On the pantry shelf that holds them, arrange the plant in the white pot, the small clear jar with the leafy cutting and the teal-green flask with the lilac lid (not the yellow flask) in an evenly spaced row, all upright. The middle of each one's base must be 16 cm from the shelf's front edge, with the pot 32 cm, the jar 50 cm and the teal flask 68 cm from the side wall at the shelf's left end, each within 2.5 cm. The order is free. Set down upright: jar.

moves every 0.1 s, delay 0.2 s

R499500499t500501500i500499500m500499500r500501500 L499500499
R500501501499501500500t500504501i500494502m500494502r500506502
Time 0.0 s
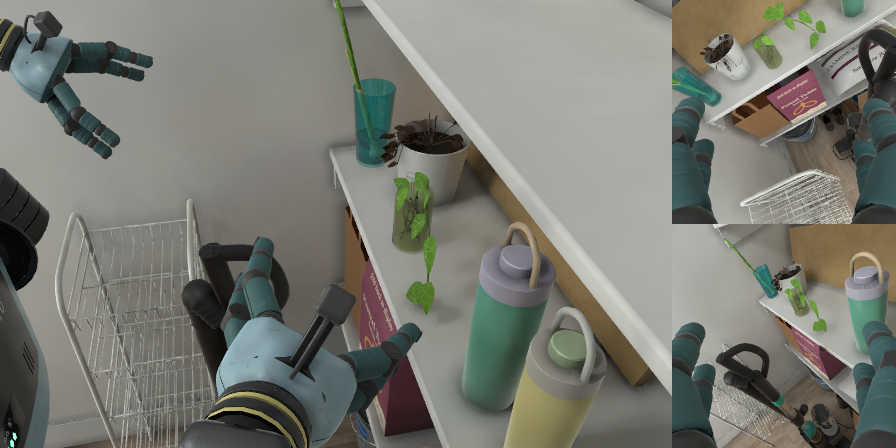C538 R496587329525528593586538466112t519434631i519566631m481566631r481434631e473645258 L428591428581558510483540410112t519566631i519434631m481434631r481566631e345623442

R503504504498503500500t500517504i500474505m500474505r500526505
R507509510496507499500t500506502i500490503m500490503r500510503
R512515517494511499500t500518503i500472503m500472503r500528503
R516520522492514498500t500499499i500501499m500501499r500499499
R519524526490516498500t500511500i500484500m500484500r500516500
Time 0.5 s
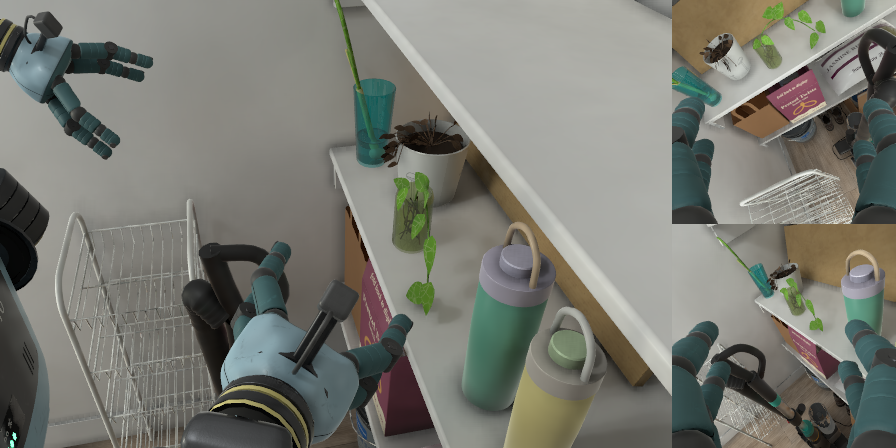C538 R498589331529531591584536460090t519445634i519551635m481551635r481449635e474644258 L428591428581558510483540410112t519566631i519434631m481434631r481566631e345623442

R521526528490518498500t500488496i500519495m500519495r500481495
R521526529489519499500
R521526529489519499500
R522527529489519498500
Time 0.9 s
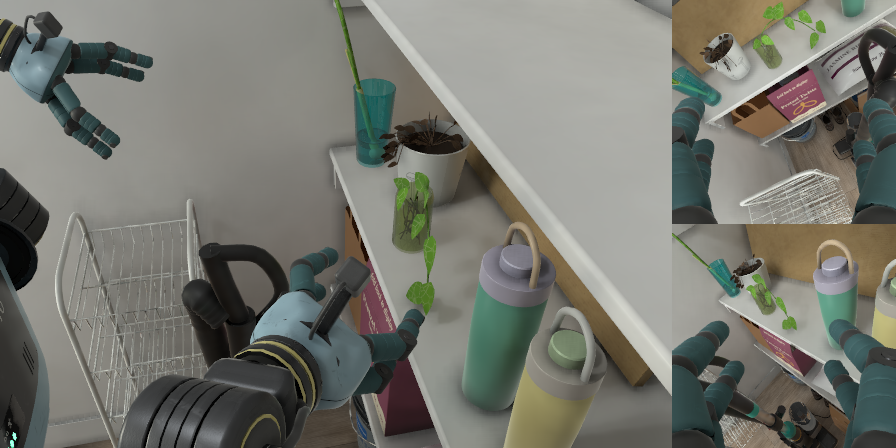C538 R505598341546540579575529441084t519447633i519547635m481547635r481453635e476642260 L428591428581558510483540410112t519566631i519434631m481434631r481566631e345623442

R522527529489519498500
R522527530489519498500 L499499499
R521527530489519498500
R521527530489519498500
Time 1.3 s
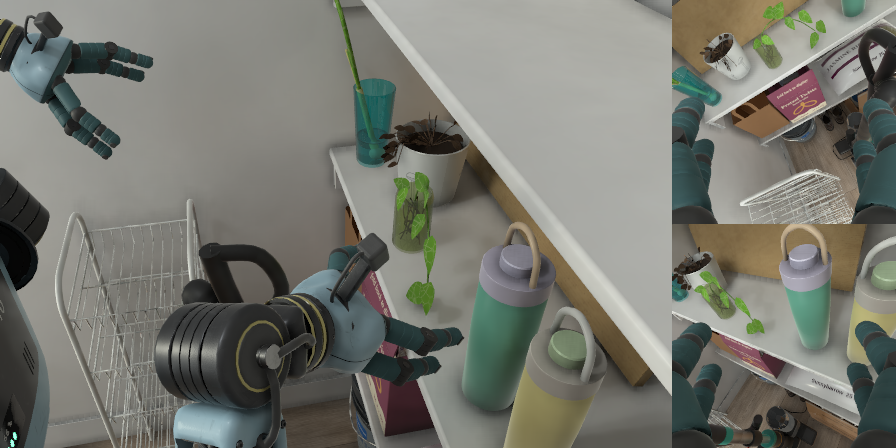C538 R515609352565550558558517420106t519439631i519561631m481561631r481439631e479638268 L428591428581558510483540410112t519566631i519434631m481434631r481566631e345623442

R520526528490518498500
R519523526491516498500
R515519521492513498500
R511514515494510499500
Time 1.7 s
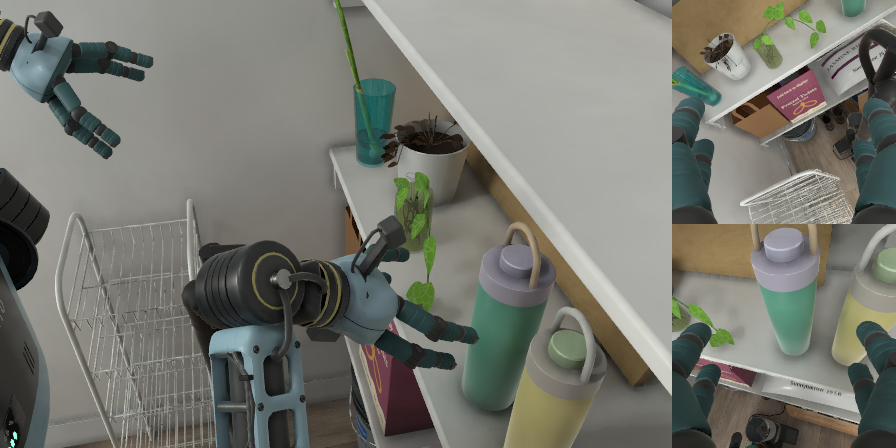C538 R523618361575555538541507409106t519439631i519561631m481561631r481439631e482634281 L428591428581558510483540410112t519566631i519434631m481434631r481566631e345622442

R506508508497506499500
hold
hold
R500500499500500500500
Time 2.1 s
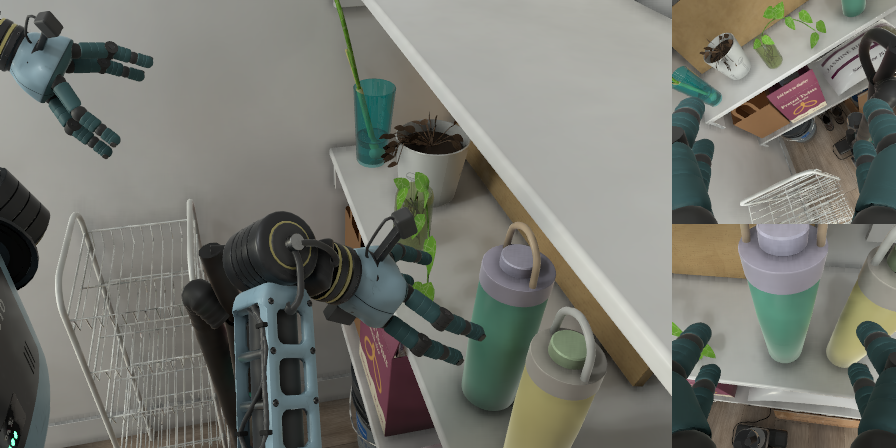C538 R527623366579556526531500405106t519439631i519561631m481561631r481439631e482633287 L428591429581558510483540410112t519566631i519434631m481434631r481566631e345622442

hold
hold
hold
R499499498
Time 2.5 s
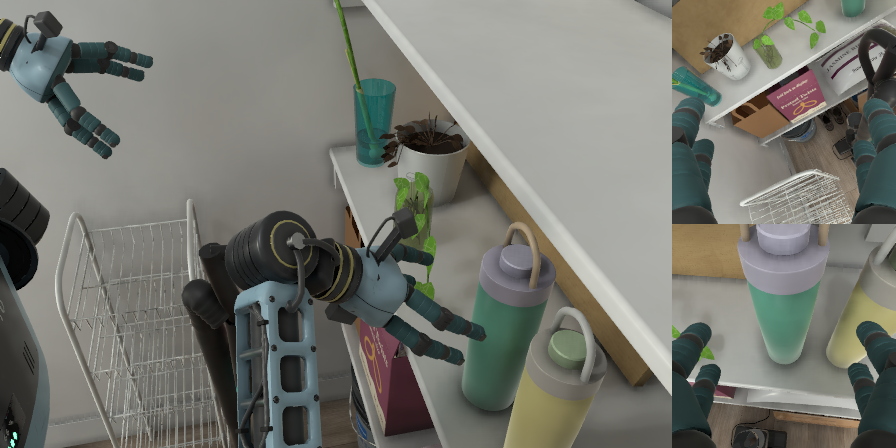C538 R527623366579556525531500405106t519439631i519561631m481561631r481439631e482633287 L428591428581558510483540410112t519566631i519434631m481434631r481566631e345623442

hold
R498498497
hold
hold
R499499498
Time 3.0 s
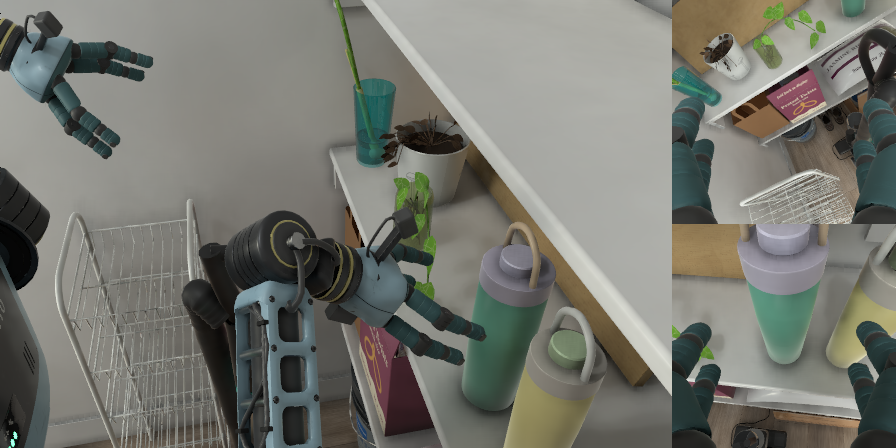C538 R527622366579556525531500405106t519439631i519561631m481561631r481439631e482633287 L428591428581558510483540410112t519566631i519434631m481434631r481566631e345623442

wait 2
R505502500t500504501i500495501m500495501r500505501
R512505503t500513502i500480503m500480503r500520503
R522509507t500505501i500493502m500493502r500507502
R530510510t500514502i500478502m500478502r500522502e500496506
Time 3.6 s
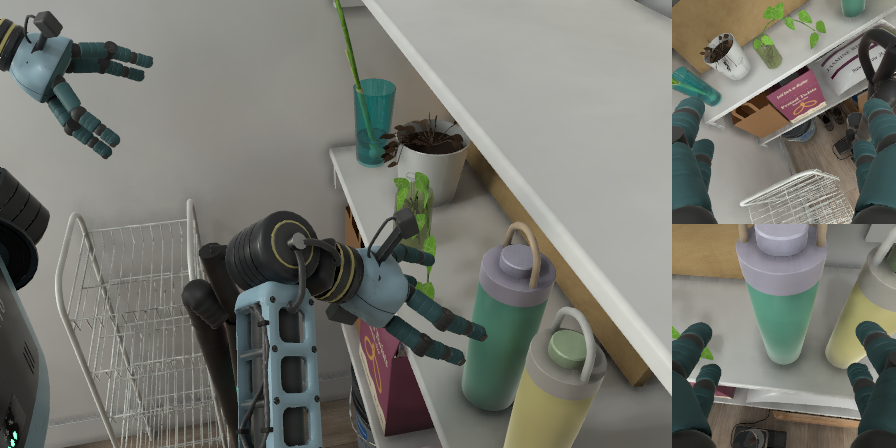C538 R528623366579556525531500405097t519443632i519556632m481556632r481444632e482633287 L428591428581558510483540410112t519566631i519434631m481434631r481566631e345623442

R533510510t500495499i500507498m500507498r500493498e501494507
R532508510
R527507508t500492498
R523505507i500507498m500507498r500493498
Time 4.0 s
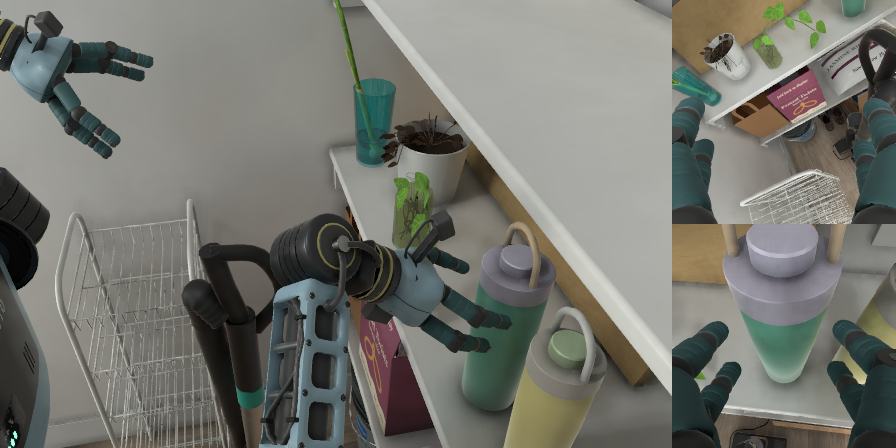C538 R540627370579556525530500405088t519446632i519550633m481550633r481450633e482631290 L428591428581558510483540410112t519566631i519434631m481434631r481566631e345623442

R518503505
R515502504
R509501502
R504500500
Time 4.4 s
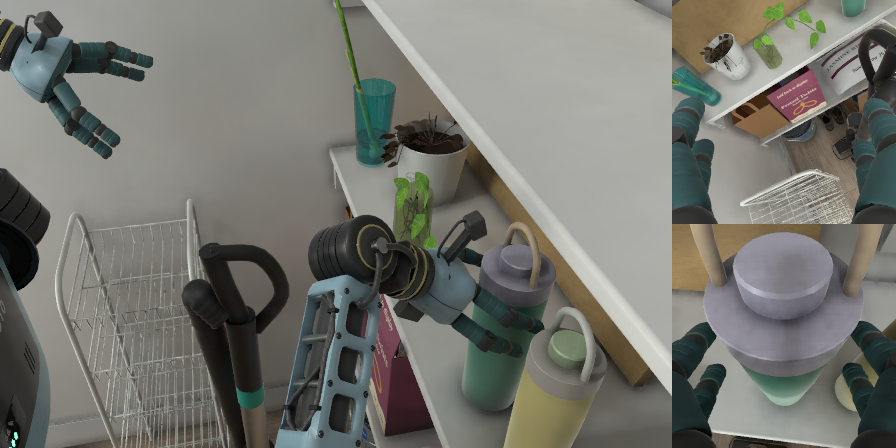C538 R548629372579556525530500405098t519443631i519557631m481557631r481443631e481630293 L428591428581558510483540410112t519566631i519434631m481434631r481566631e345623442

hold
hold
Rt500506500i500494500m500494500r500506500
Rt500512500i500488500m500488500r500512500
Ri500488500m500488500r500512500
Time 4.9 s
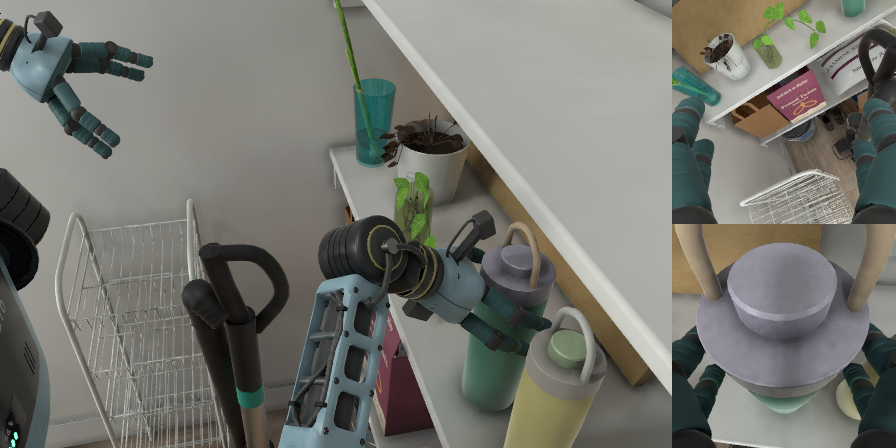C538 R548629373579556525531500405096t519444631i519556631m481556631r481444631e481630293 L428591428581558510483540410112t519566631i519434631m481434631r481566631e345623442

Rt500511500i500488500m500488500r500512500
Rt500511500i500488500m500488500r500512500
Rt500503500i500495500m500495500r500505500
Rt500511499i500481499m500483499r500516499
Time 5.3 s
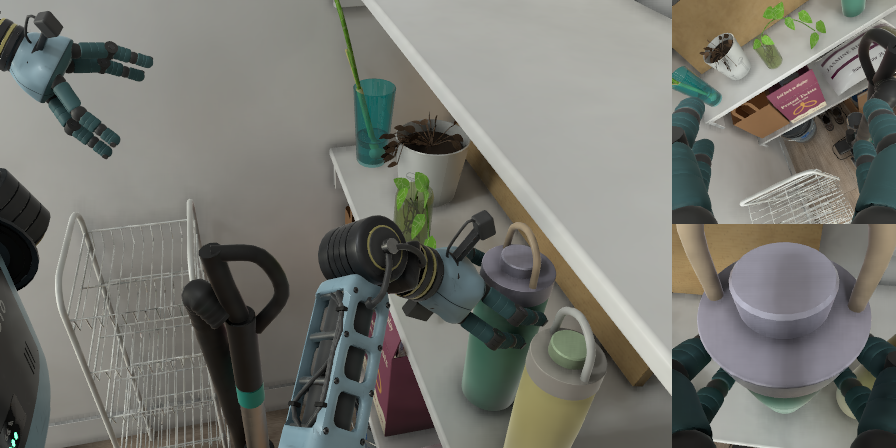C538 R548629373579556525531500405074t519456631i519546631m481544631r481457631e481630293 L428591428581558510483540410112t519566631i519434631m481434631r481566631e345623442

Rt500520498i500468496m500470496r500529496
R500498498t500523497i500463494m500465494r500534494
R500494499m500466494
R502489500
R507485502500501500500
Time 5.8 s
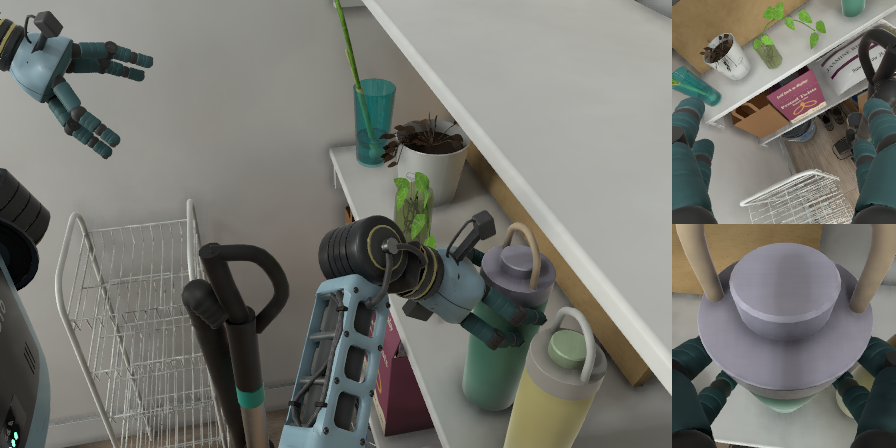C538 R549629373579556525531500405071t519457631i519544631m481542631r481458631e481629293 L428591428581558510483540410112t519566631i519434631m481434631r481566631e345623442

R513484504
R523487507500502500500
R530492510500502500500
R534497511500503500500
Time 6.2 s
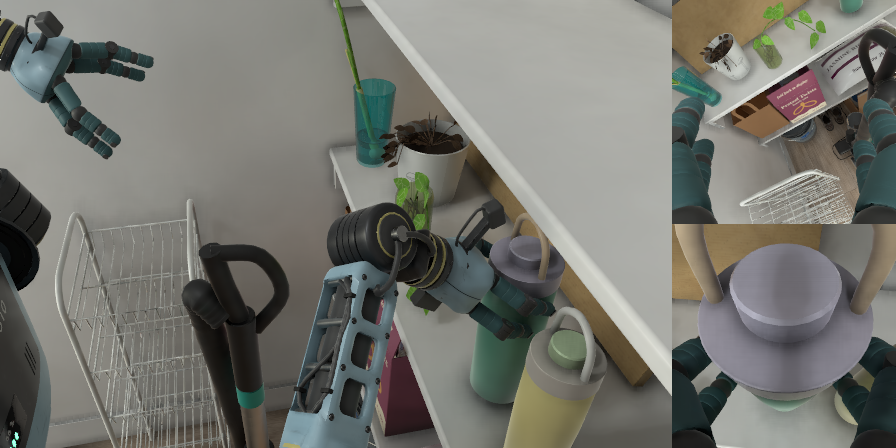C538 R552625374579557524530500404071t519457631i519544631m481542631r481458631e481625297 L428591428581558510483540410112t519566631i519434631m481434631r481566631e345623442

R532500511
R523502508501502500500
R514504504
R506503500
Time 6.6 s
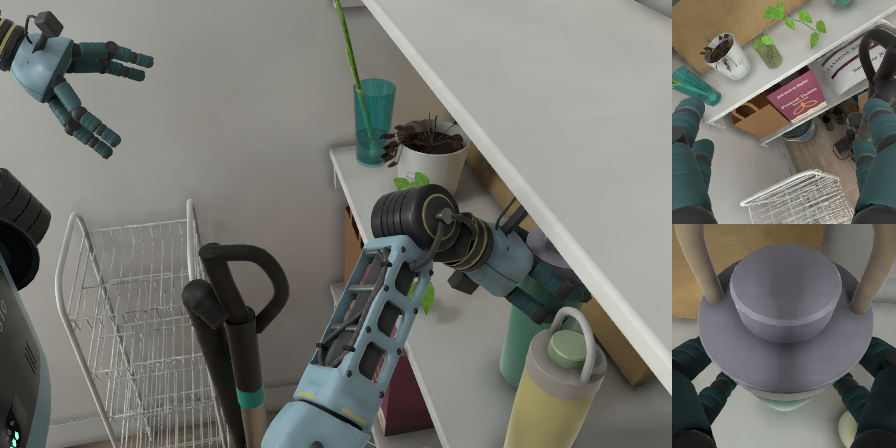C538 R564624378579558522527500404071t519457631i519544631m481542631r481458631e479617307 L428591429581558510483540410112t519566631i519434631m481434631r481566631e345623442

hold
hold
hold
hold
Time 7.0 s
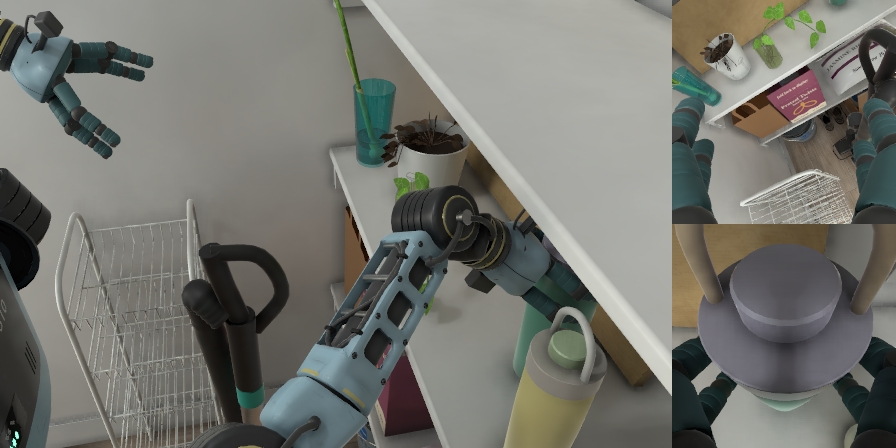C538 R567626379579557521526500403071t519457631i519544631m481542631r481458631e478616309 L428591428581558510483540410112t519566631i519434631m481434631r481566631e345623442

hold
R498498499
hold
R498498500
hold
R498498499
hold
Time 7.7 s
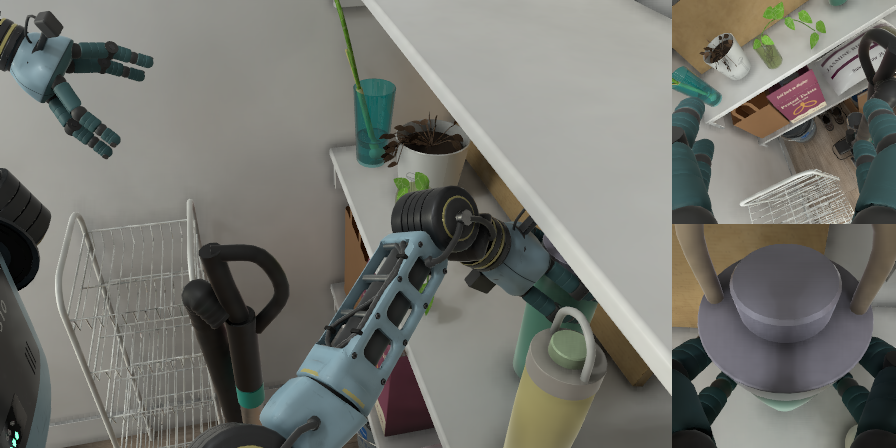C538 R567626379579557521526500403071t519457631i519544631m481542631r481458631e478616309 L428591428581558510483540410112t519566631i519434631m481434631r481566631e345623442

hold
R498501498
R498504498
R499507498
R499507498
hold
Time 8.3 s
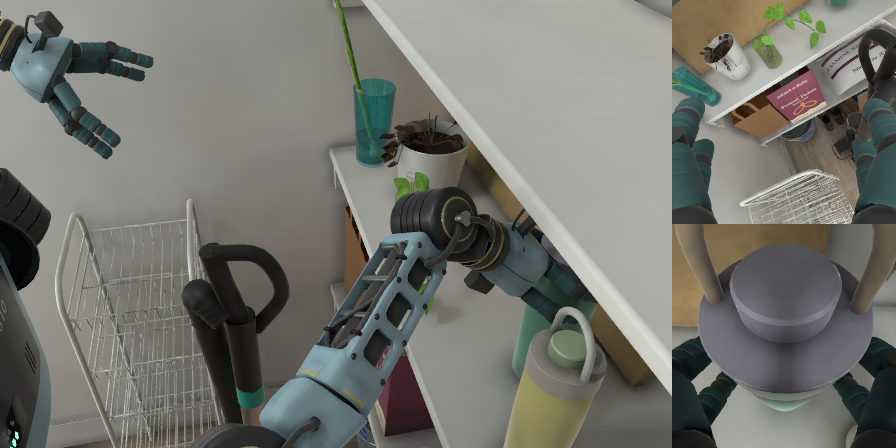C538 R567627379579557521526500403071t519457631i519544631m481542631r481458631e478617309 L428591428581558510483540410112t519566631i519434631m481434631r481566631e345623442

hold
hold
R499499499t500517499i500472497m500474497r500525497
Rt500506500i500491500m500491500r500509500
Rt500499500i500501500m500501500r500499500
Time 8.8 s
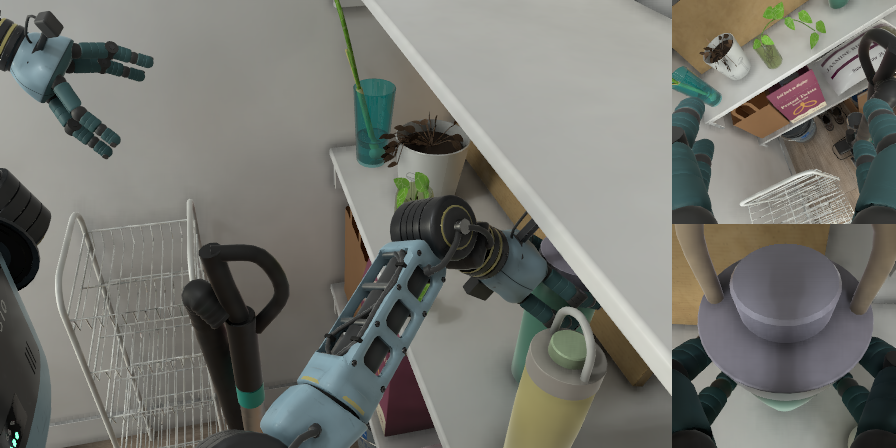C538 R567629379579557521526500403071t519457631i519544631m481542631r481458631e478618309 L428591428581558510483540410112t519566631i519434631m481434631r481566631e345623442

Rt500497500i500503500m500503500r500497500
Rt500495500i500505500m500505500r500495500
Rt500485500i500515500m500515500r500484500
Rt500484500i500513500
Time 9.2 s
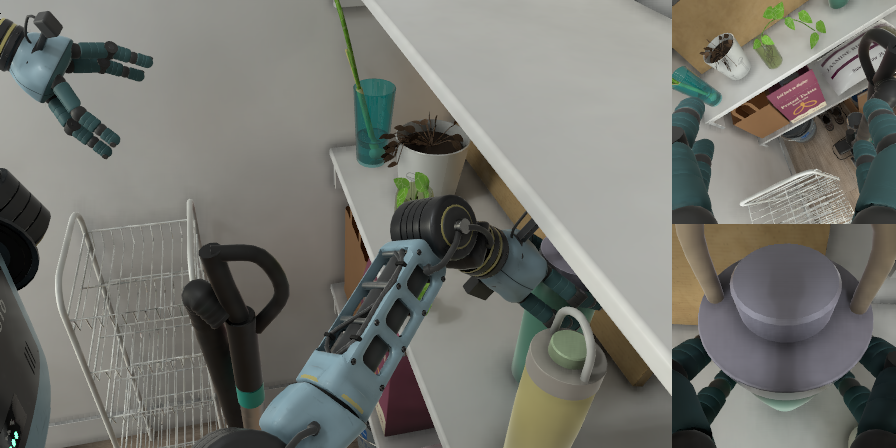C538 R567629379579557521526500403078t519453631i519547631m481546631r481455631e478618309 L428591428581558510483540410112t519566631i519434631m481434631r481566631e345623442

Rt500490500i500508500m500510500r500490500
Rt500498500
Rt500502500
R498499498t500502500
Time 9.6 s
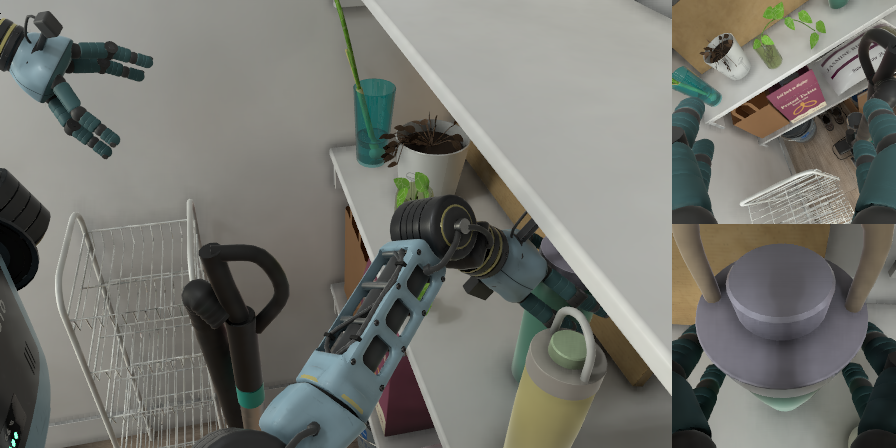C538 R567629379579557521526500403103t519440631i519559632m481559632r481442632e478618309 L428591428581558510483540410112t519566631i519434631m481434631r481566631e345623442

R492498496e504502492
R486497494
R477495491500499500500
R470493489500498500500
R460490486500497500500
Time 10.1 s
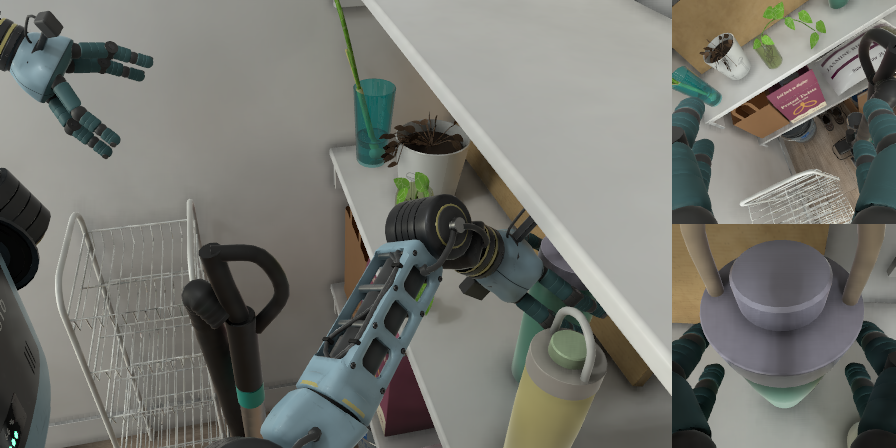C538 R564628378579557521526500403101t519441631i519559632m481559632r481442632e480620305 L428591428581558510483540410112t519566631i519434631m481434631r481566631e345623442

R453488483500496500500
R448487480500495500500e506515469
R447486479500494500500
R450487481500494500500
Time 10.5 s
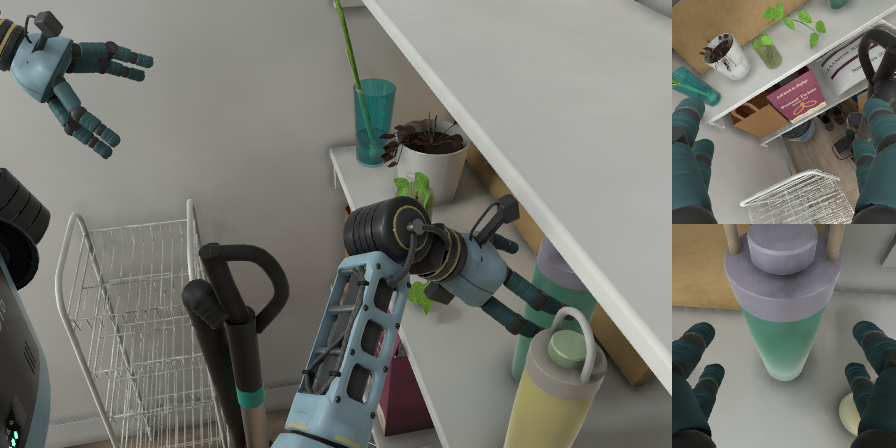C538 R548624373579556526531500405101t519441631i519559632m481559632r481442632e482627294 L428591428581558510483540410112t519566631i519434631m481434631r481566631e345623442

R456488483500494500500
R466491487500495500500
R476494490
R487496494
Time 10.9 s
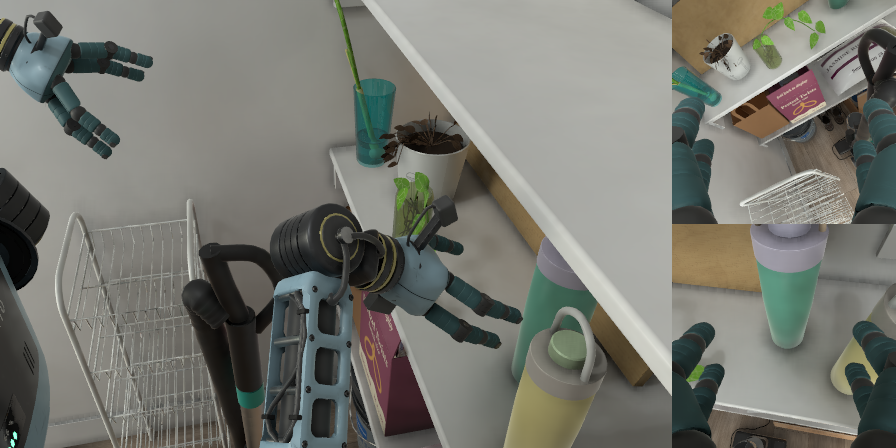C538 R533620368577555531537500407101t519441631i519559632m481559632r481442632e482631286 L428591428581558510483540410112t519566631i519434631m481434631r481566631e345623442

hold
R498499498
hold
hold
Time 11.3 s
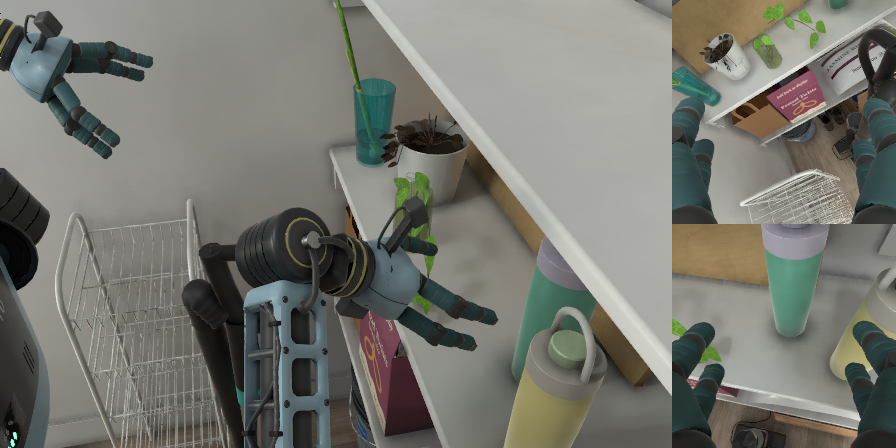C538 R529619367577556532539500408101t519441631i519559632m481559632r481442632e482631286 L428591428581558510483540410112t519566631i519434631m481434631r481566631e345623442

L505502501499500500500t500489500i500511500m500511500r500489500
L512506505t500491503i500514504m500514504r500486504
L524514511497500500500t500497500i500504500m500504500r500496500
L533519515496500500500t500497499i500502499m500502499r500498499
L541525519494500501500t500500498i500499498m500499498r500501498
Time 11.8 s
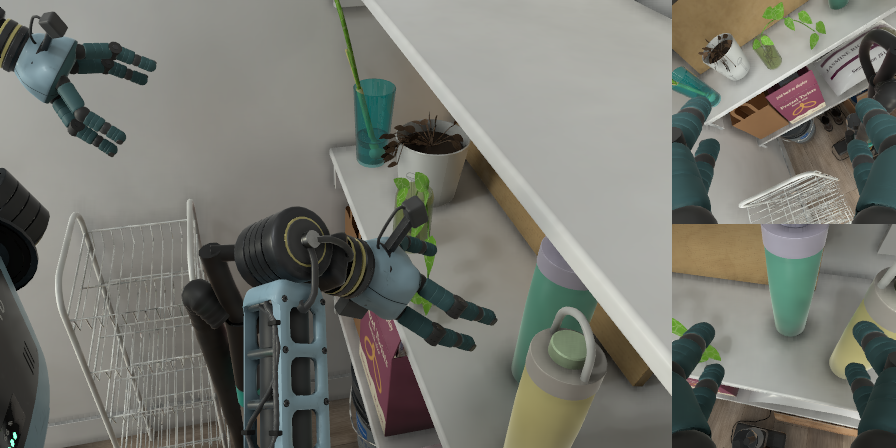C538 R529619367577556532539500408101t519441631i519559632m481559632r481442632e482631286 L431593430581558509483539409099t519558633i519443633m481443633r481557633e345623442

R499500499500499500500 L546529520493500501500t500498499i500501499m500501499r500499499
L548533520493500500500t500494501i500509501m500509501r500491501
L548534519494500500500t500479502i500530501m500530501r500470501
R499499498 L548535519494500500500t500495501i500507501m500507501r500493501
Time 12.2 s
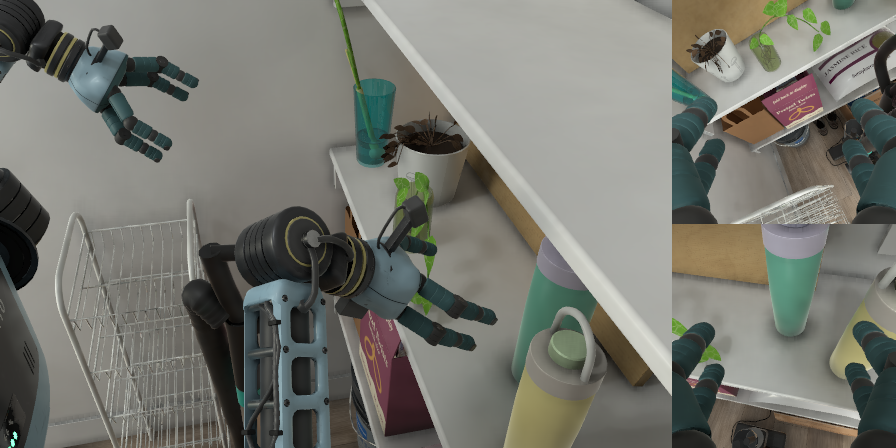C538 R529619367576556533539500408101t519441631i519559632m481559632r481442632e482631286 L448603437580560503481530406096t519556631i519444632m481444632r481556632e346620444

L548536518494500500500t500505499i500494499m500494499r500506499
L548537518493500500500t500511498i500485498m500485498r500515498
L547537518493500500500e527490521
L547538518493499500500e531493522
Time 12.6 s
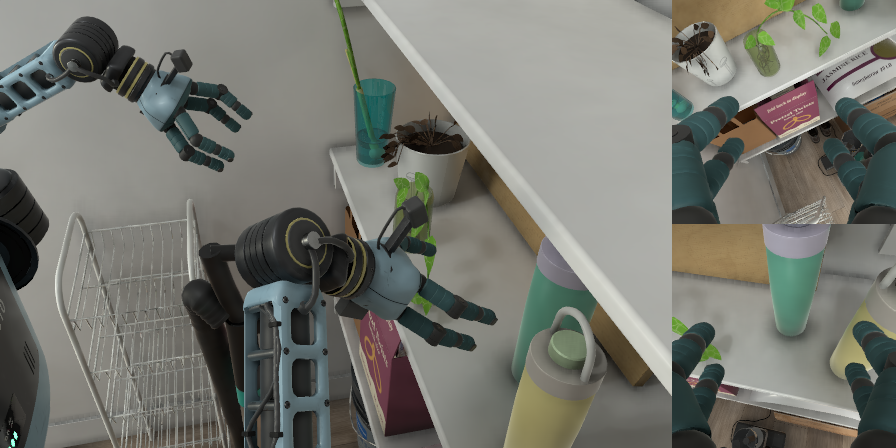C538 R529619367576556533539500408101t519441631i519559632m481559632r481442632e482631285 L465616444579561498480522404087t519553632i519450632m481450632r481550632e352614449

L547538517494499500500e535495522
L547539517494499500500e538496520
L546539516494500501500
L546539516493500501500
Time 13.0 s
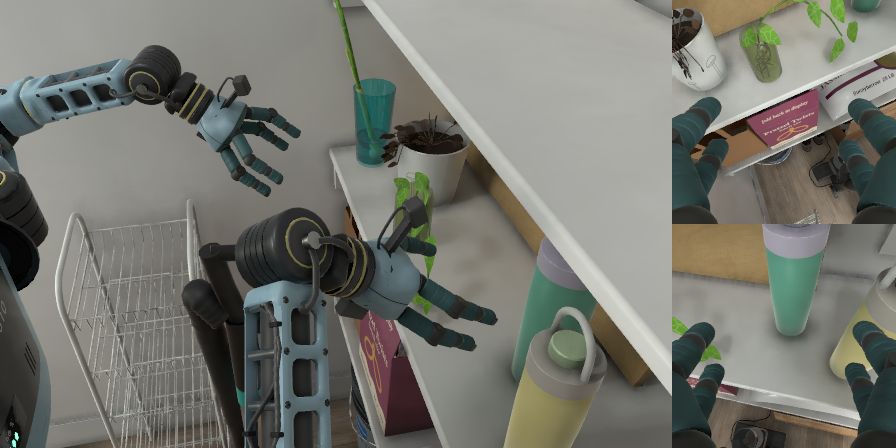C538 R529619367576556533539500408101t519441631i519559632m481559632r481442632e482631285 L480628449579561493480514403093t519555631i519446631m481446631r481554631e364612457

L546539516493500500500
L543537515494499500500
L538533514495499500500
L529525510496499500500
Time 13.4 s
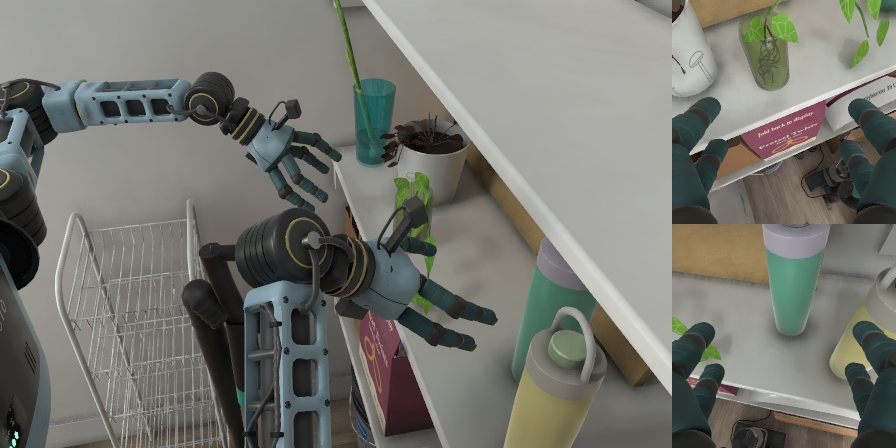C538 R529619367576556533539500408101t519441631i519559632m481559632r481442632e482631285 L497642455578561487480505402093t519555631i519446631m481446631r481554631e379612462

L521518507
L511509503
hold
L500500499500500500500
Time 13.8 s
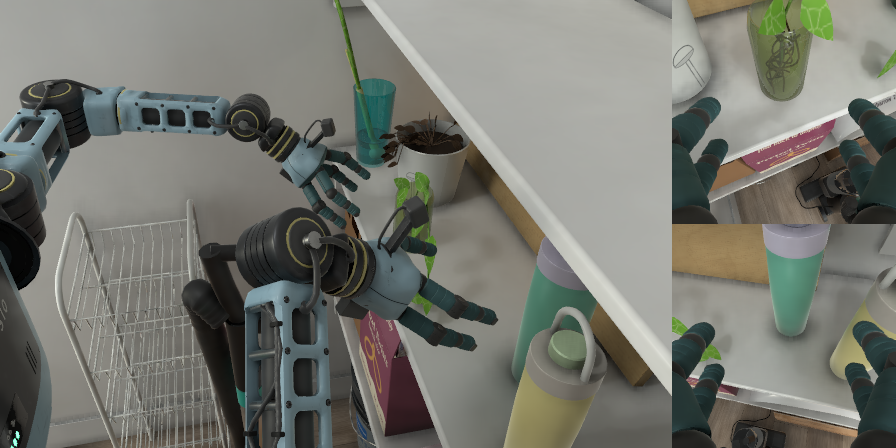C538 R529619367576556533539500408101t519441631i519559632m481559632r481442632e482631285 L508651459578561484480500402093t519555631i519446631m481446631r481554631e388613463

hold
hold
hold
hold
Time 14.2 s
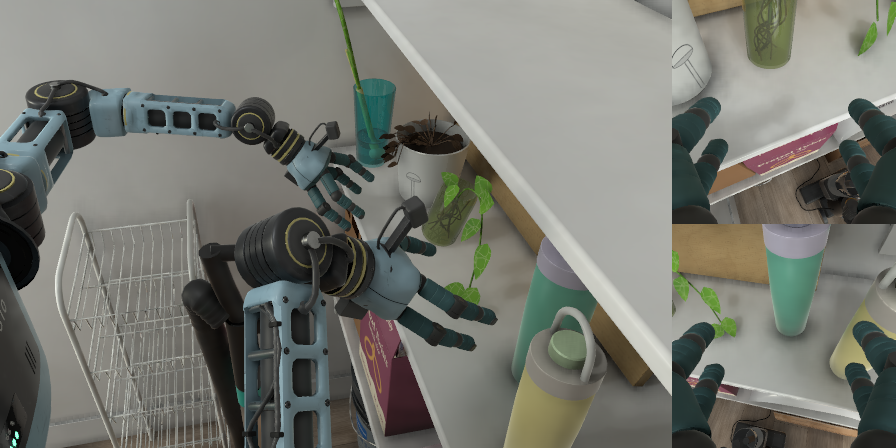C538 R529619367576556533539500408101t519441631i519559632m481559632r481442632e482631285 L508652459578561484480500402093t519555631i519446631m481446631r481554631e389613463

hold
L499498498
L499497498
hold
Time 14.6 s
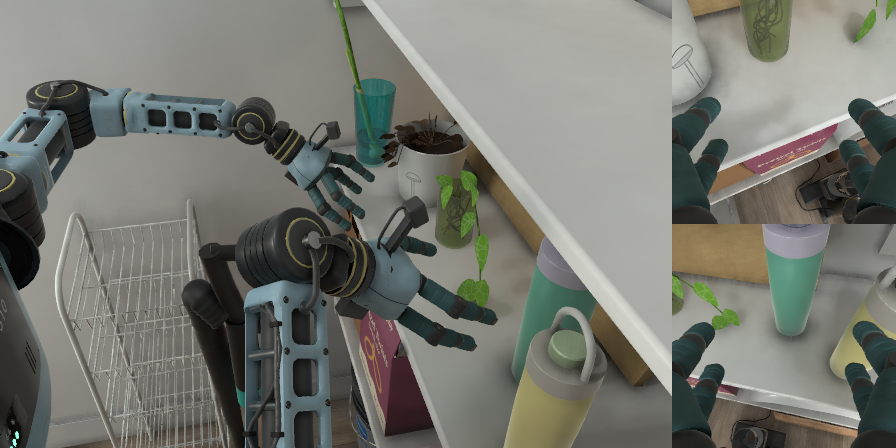C538 R529619367576556533539500408101t519441631i519559632m481559632r481442632e482631285 L508651459578561484480500402093t519555631i519446631m481446631r481554631e389613463

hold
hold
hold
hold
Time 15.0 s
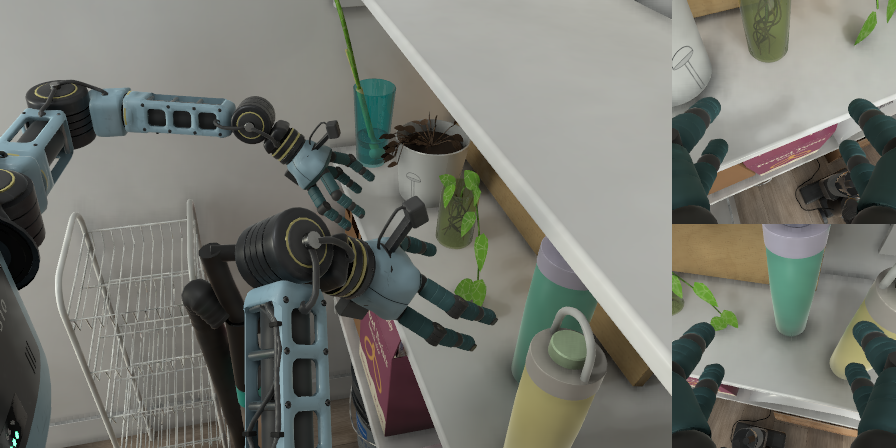C538 R529619367576556533539500408101t519441631i519559632m481559632r481442632e482631285 L508651459578561484480500402093t519555631i519446631m481446631r481554631e389613463

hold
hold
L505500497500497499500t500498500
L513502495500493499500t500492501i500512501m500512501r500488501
